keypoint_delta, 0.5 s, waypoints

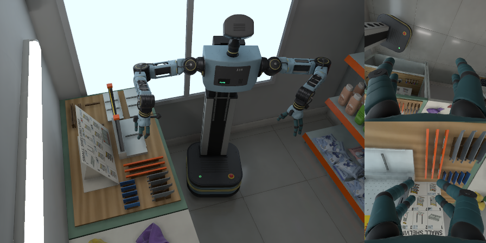R -191 1332 1162, -19 98 -7, 32 -1 -95, 42, tips 18 -28 131, 19 29 131, -19 29 131, -19 -29 131. L 624 1355 1252, -12 99 -7, 51 0 -86, 112, tips 19 66 131, 19 -66 131, -19 -66 131, -19 66 131. Base. Camera 1611, 2 73 68, 100 -2 0

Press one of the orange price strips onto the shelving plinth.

R487640484544505497531504529t500509501i500489500m500490499r500510500 L500500500500500500500500500i500501500m500500500r500500500 B500500500
